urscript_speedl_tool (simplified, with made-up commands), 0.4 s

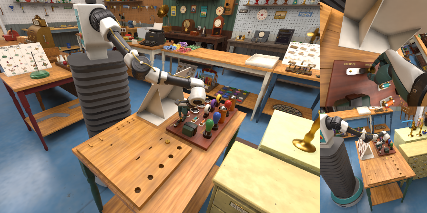R 142 568 818, 0 100 0, -36 0 93, 13, tips 17 27 124, 15 66 125, 7 45 70, -10 42 62, -22 41 56. Base. Camera 597, 1 51 86, 100 -1 0

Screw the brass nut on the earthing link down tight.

speedl(in_tool([0.000, 0.000, 0.000, 0.00, 0.00, 0.00]), a=5)
rq_move(238)
set_thumb([-0.043, 0.018, 0.000])
set_index([0.041, -0.016, -0.001])
set_middle([0.000, 0.000, 0.000])
set_ring([0.000, 0.000, 0.000])
set_little([0.000, 0.000, 0.000])
set_base([0.000, 0.000, 0.000])
